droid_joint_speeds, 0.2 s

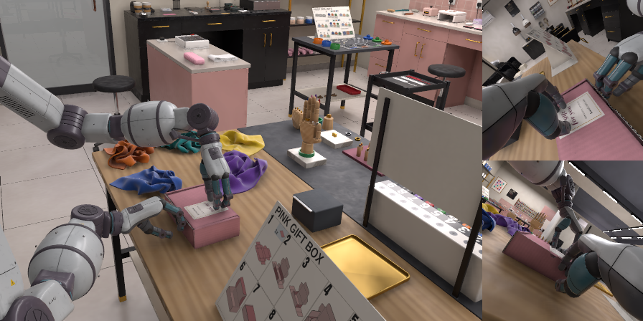R joints 17 37 -66 116 -57 -67 90, 503 -62 41, 66 -2 -75, 75 0 66, 19, tips 21 37 154, 30 80 155, 6 73 155. L joints 44 18 -41 84 67 -76 -51, 645 -41 89, 0 -5 -100, -3 100 -5, 32, tips 21 -32 154, 30 -84 154, 6 -84 154. Torso joints 566. Base. Camera 165 -1106 794, 42 79 -44, 89 -46 3

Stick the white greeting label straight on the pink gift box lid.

[0.00, 0.00, 0.00, 0.00, 0.00, 0.00, 0.00, 0.91, 0.003, 0.014, 0.000, 0.000, -0.019, 0.000, 0.000, -0.016, 0.000, -0.11, 0.06, -0.01, 0.21, -0.04, 0.01, 0.10, 0.73, 0.000, 0.000, 0.000, 0.000, 0.000, 0.000, 0.000, 0.000, 0.000, -0.001, 0.000, 0.000, 0.00]
